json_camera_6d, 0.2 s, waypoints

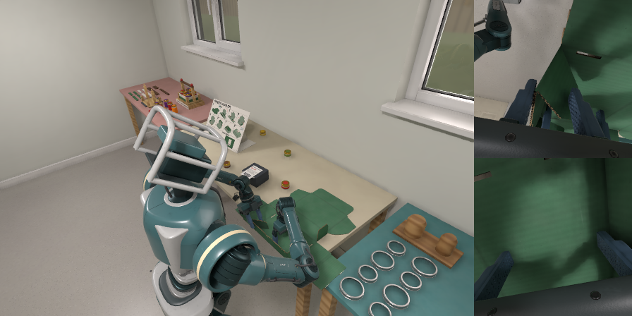R 226 369 1254, 8 83 55, -82 37 -43, 110. L 93 309 1282, 34 93 16, 81 -37 45, 43. Base. Camera 1829, -8 -83 -55
{"right": {"position": [0.226, 0.369, 1.254], "rotation": [0.564, 0.414, -0.714, -0.822, 0.369, -0.435], "gripper": 0.110}, "left": {"position": [0.093, 0.309, 1.282], "rotation": [-0.476, 0.024, 0.879, 0.812, -0.373, 0.449], "gripper": 0.043}, "base": [0.000, 0.000, 0.000]}

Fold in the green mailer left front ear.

{"right": {"position": [0.227, 0.378, 1.260], "rotation": [0.564, 0.416, -0.714, -0.822, 0.367, -0.436], "gripper": 0.110}, "left": {"position": [0.101, 0.313, 1.276], "rotation": [-0.472, 0.033, 0.881, 0.810, -0.378, 0.448], "gripper": 0.028}, "base": [0.000, 0.000, 0.000]}
